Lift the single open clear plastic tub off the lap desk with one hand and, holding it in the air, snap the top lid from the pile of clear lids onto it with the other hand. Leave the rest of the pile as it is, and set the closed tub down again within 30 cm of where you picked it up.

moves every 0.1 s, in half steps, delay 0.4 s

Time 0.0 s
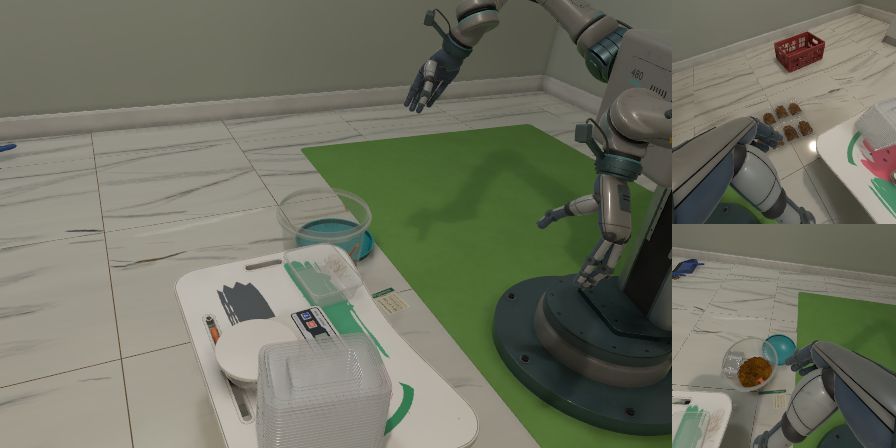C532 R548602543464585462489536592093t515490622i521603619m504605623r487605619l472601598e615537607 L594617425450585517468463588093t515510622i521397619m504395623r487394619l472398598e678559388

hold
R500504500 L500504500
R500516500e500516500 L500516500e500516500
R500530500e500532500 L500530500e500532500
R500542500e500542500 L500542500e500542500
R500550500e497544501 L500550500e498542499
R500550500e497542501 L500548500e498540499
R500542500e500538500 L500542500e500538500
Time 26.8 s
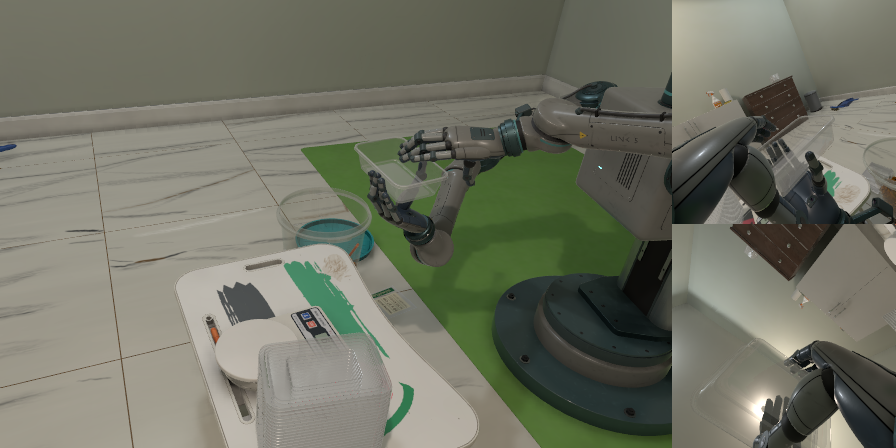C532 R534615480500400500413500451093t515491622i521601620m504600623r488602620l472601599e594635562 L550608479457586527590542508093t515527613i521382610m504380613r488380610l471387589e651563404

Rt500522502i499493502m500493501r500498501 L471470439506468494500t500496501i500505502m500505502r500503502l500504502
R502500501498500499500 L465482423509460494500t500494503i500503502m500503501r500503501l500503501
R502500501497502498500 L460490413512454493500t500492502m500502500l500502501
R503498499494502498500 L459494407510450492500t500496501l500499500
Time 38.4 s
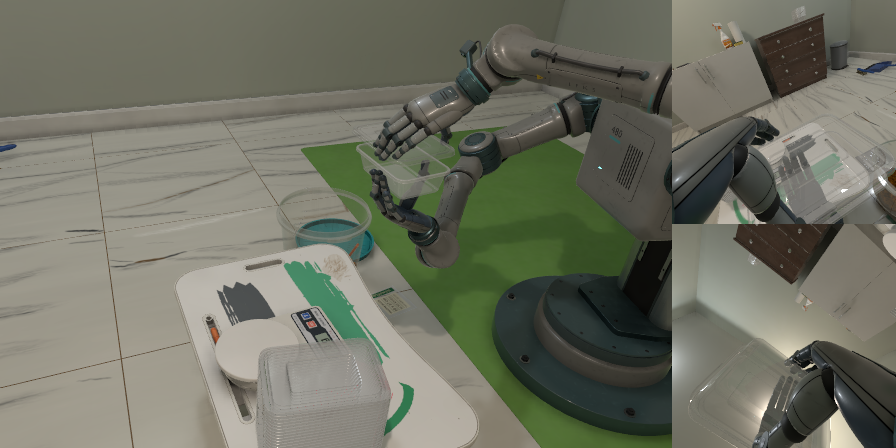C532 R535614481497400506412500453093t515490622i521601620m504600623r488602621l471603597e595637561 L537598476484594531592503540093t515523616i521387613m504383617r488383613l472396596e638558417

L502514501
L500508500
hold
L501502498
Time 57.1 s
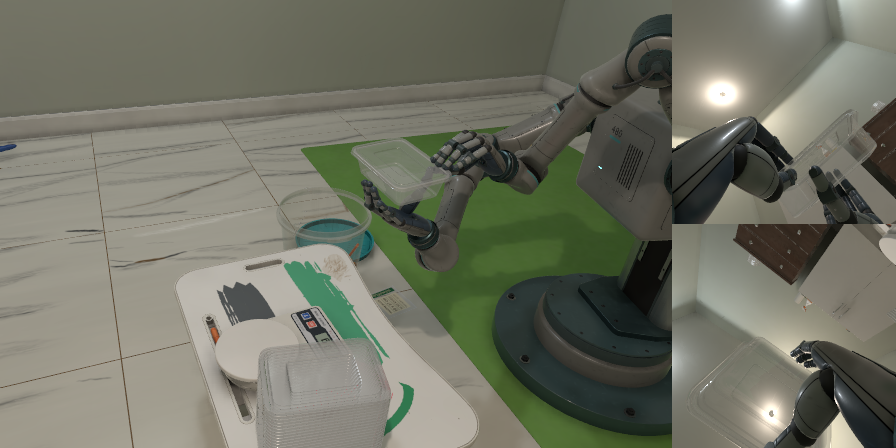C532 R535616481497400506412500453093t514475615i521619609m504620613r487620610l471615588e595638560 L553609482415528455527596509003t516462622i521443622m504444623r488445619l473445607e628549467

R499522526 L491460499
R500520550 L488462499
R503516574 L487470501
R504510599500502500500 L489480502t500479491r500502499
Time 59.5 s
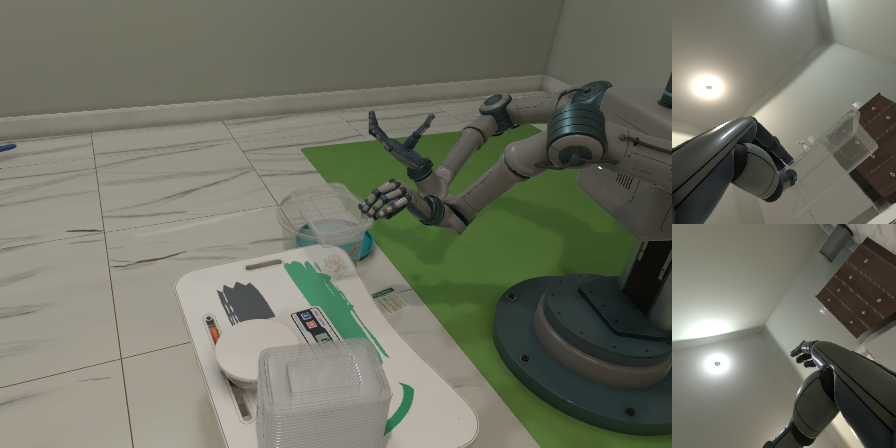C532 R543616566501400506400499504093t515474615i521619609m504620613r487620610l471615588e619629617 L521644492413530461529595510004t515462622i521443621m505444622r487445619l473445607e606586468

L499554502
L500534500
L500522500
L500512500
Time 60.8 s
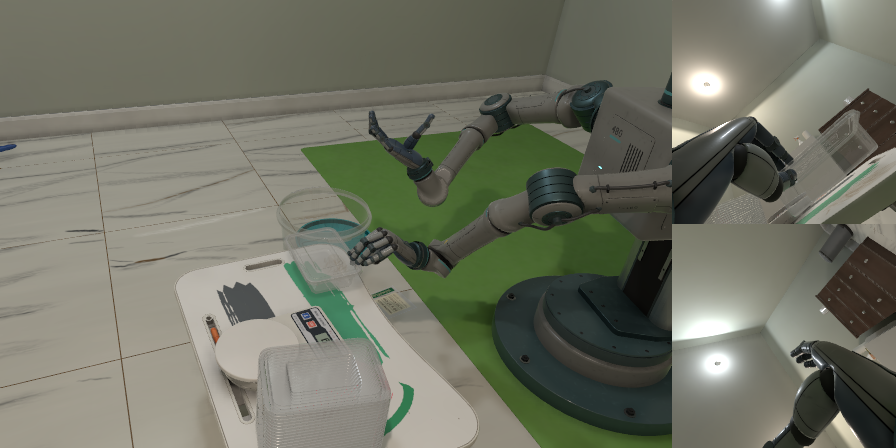C532 R543616566501400506400499504093t515474615i521619609m504620613r487620610l471615588e619629617 L518672493413530462529595510004t515462622i521443621m505444622r487445619l473445607e606618470

L502512501e504516491
L500500500e500500500
hold
hold
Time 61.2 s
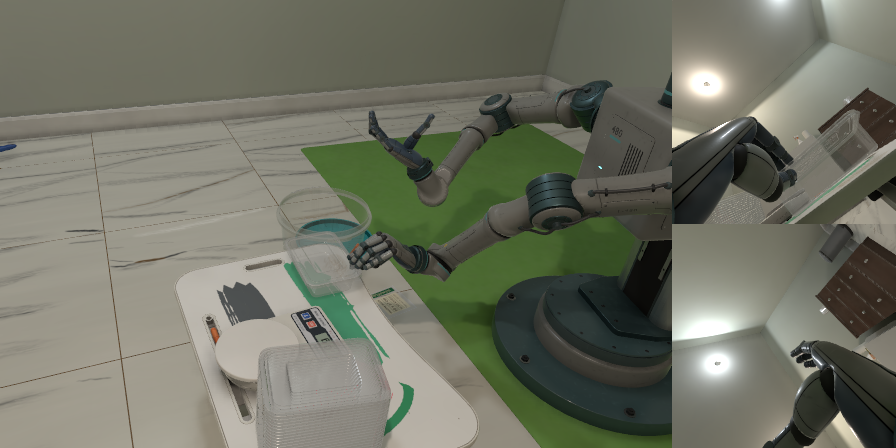C532 R543616566501400506400499504093t515474615i521619609m504620613r487620610l471615588e619629617 L518675492413530462529595510004t515462622i521444621m505444622r487446619l473445607e606620471

hold
hold
hold
Lt500482492i499509497m500507497
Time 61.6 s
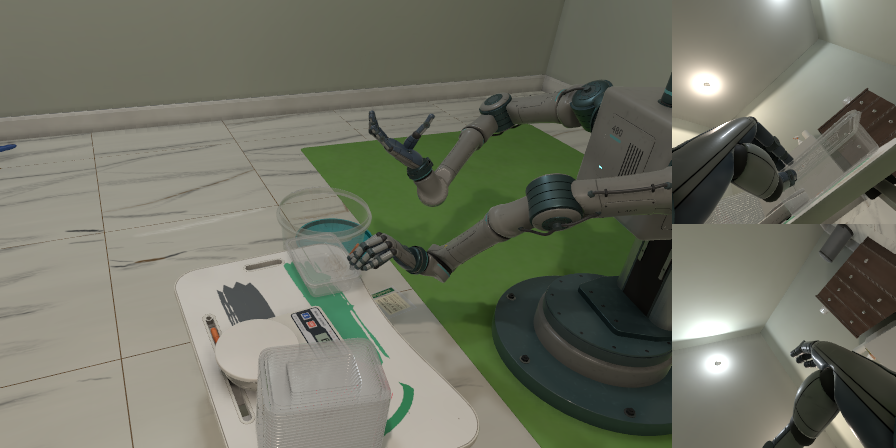C532 R543616566501400506400499504093t515474615i521619609m504620613r487620610l471615588e619629617 L518675493413530462529595510004t515462622i521444621m505444622r487445619l473445607e607621471

Lt500492497i500504499m500503499r500501500
Lt500501500i500499500m500499500r500499500l500499500
Lt500503500i500497501m500497500r500497500l500497500
Lt500504500i500495501m500495500r500496500l500495501
Lt500514499i500482501m500488500r500488500l500485501
Lt500514499i500486500m500486500r500484500l500483500
Lt500509499i500491500m500490500l499488500
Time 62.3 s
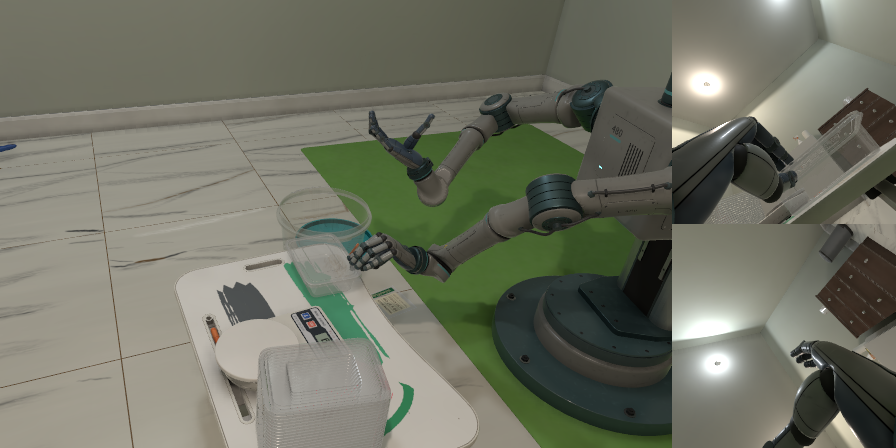C532 R543616566501400506400499504093t515474615i521619609m504620613r487620610l471615588e619629617 L518675492413530462529595510008t515465623i521442622m505442623r487444619l473444607e607621471

Lt500503500i500499499l500493499
hold
hold
hold
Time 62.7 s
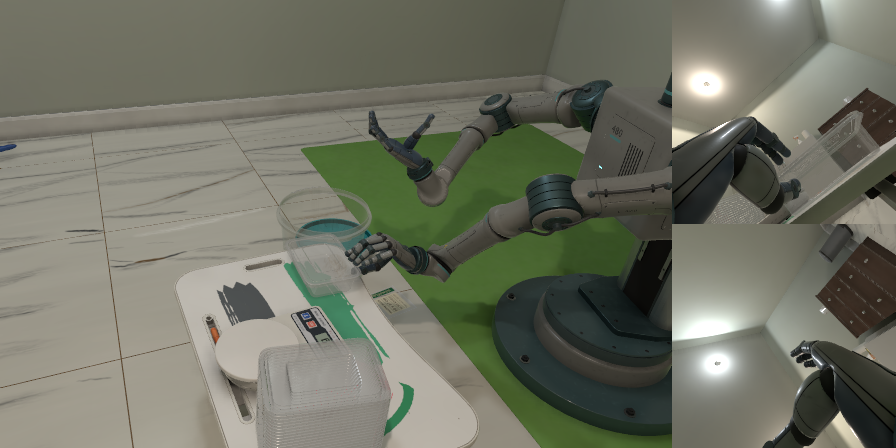C532 R543616566501400506400499504093t515474615i521619609m504620613r487620610l471615588e619629617 L518675492413530462529595510035t515478622i521427623m504428623r487428620l472427608e607621471

hold
L503500502i500499500
L506500502
L513498506e498496492
L520496509e497494491
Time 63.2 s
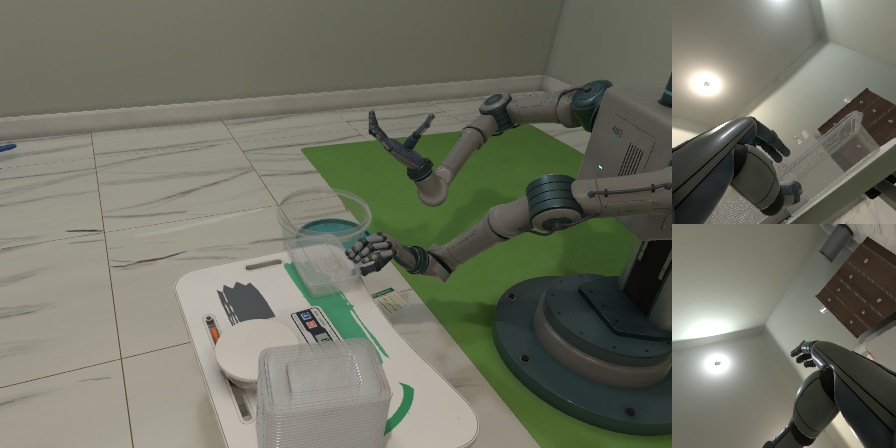C532 R543616566501400506400499504093t515474615i521619609m504620613r487620610l471615588e619629617 L518675492413530462529595510036t515478622i521428623m504427623r487426619l473424607e607621471

L528488512e494482494
L535478516e494472491
L539462517
L536444515
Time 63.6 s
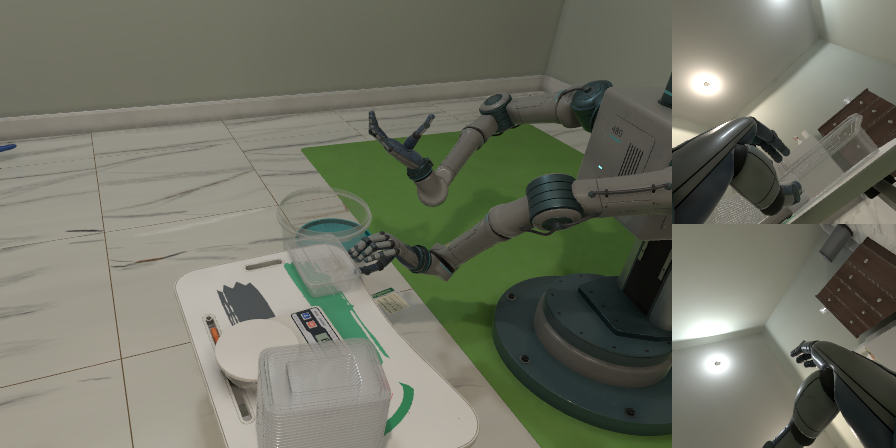C532 R543616566501400506400499504093t515474615i521619609m504620613r487620610l471615588e619629617 L521674494413531462529595510036t515478622i521427623m504427623r487426619l473424607e606620470

L529428515
L523414513
L514416507e502422489
L506426502
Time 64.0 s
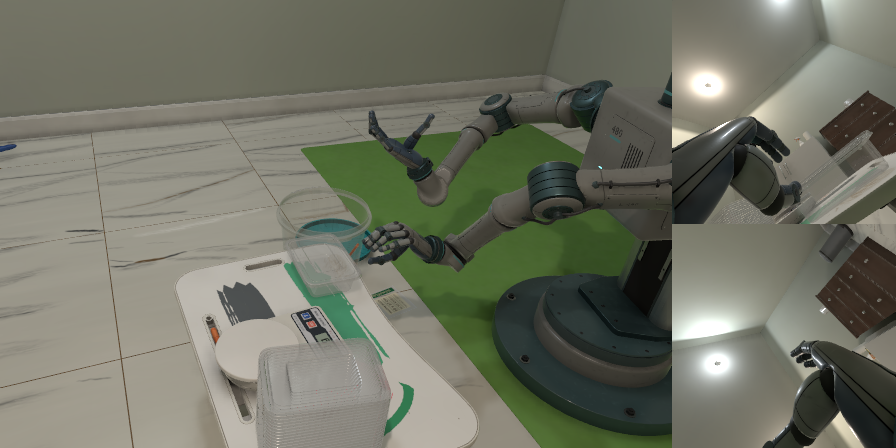C532 R543616566501400506400499504093t515474615i521619609m504620613r487620610l471615588e619629617 L529666497413531462529595510036t515478622i521427623m504427623r487426619l473424607e604610469

L502444501
L502462501
L502478501
hold
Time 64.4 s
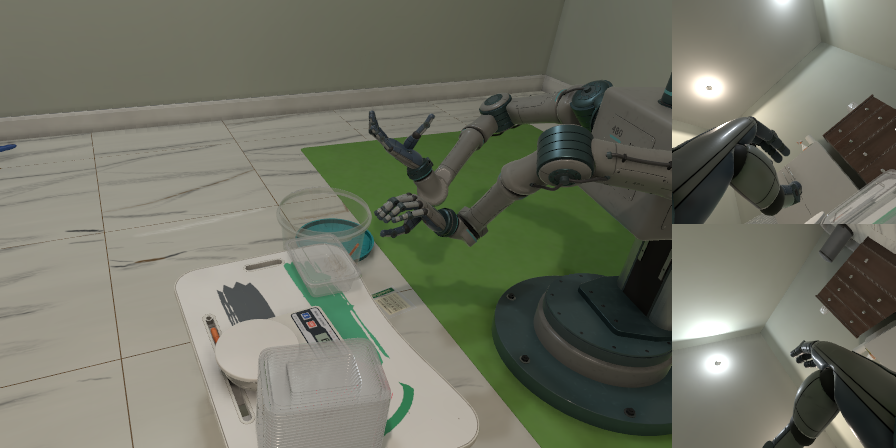C532 R543616566501400506400499504093t515474615i521619609m504620613r487620610l471615588e619629617 L532651499413531462529595510036t515478622i521427623m504427623r487426619l473424607e604596469

hold
hold
hold
hold
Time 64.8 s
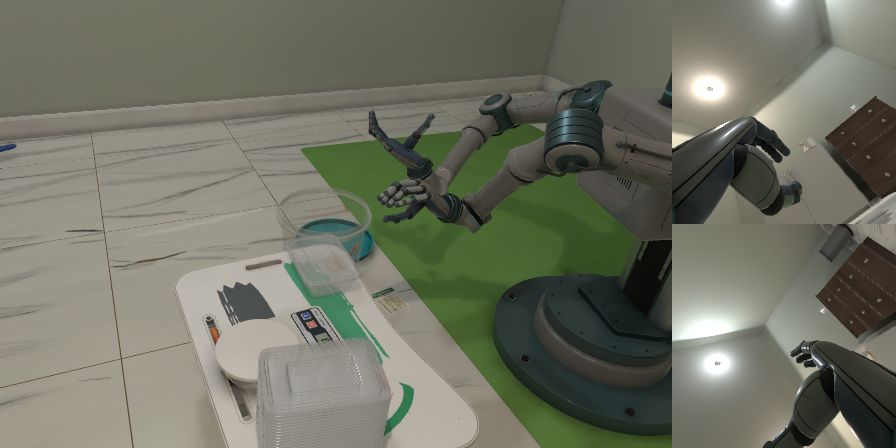C532 R543616566501400506400499504093t515474615i521619609m504620613r487620610l471615588e619629617 L533643499413530462529595510036t515478622i521427623m504427623r487426619l473424607e605589467

hold
hold
hold
hold
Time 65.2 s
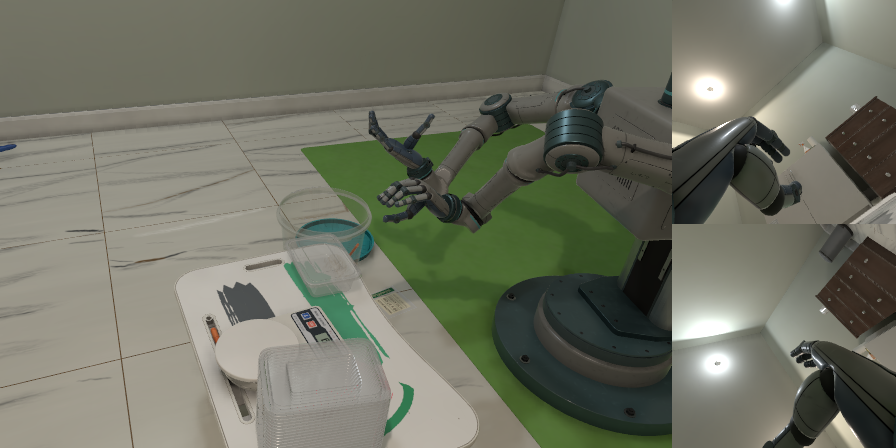C532 R543616566501400506400499504093t515474615i521619609m504620613r487620610l471615588e619629617 L533644499413530462529595510036t515478622i521427623m504427623r487426619l473424607e605589467

hold
hold
hold
hold
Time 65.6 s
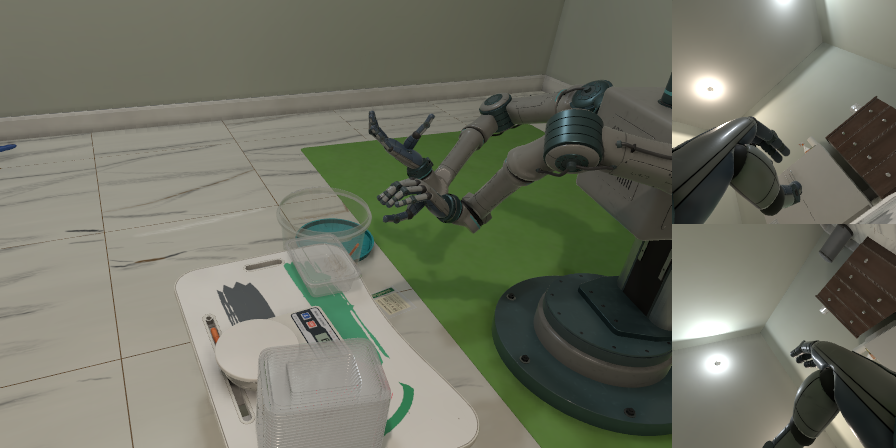C532 R543616566501400506400499504093t515474615i521619609m504620613r487620610l471615588e619629617 L533644499413530462529595510036t515478622i521427623m504427623r487426619l473424607e605589467

done
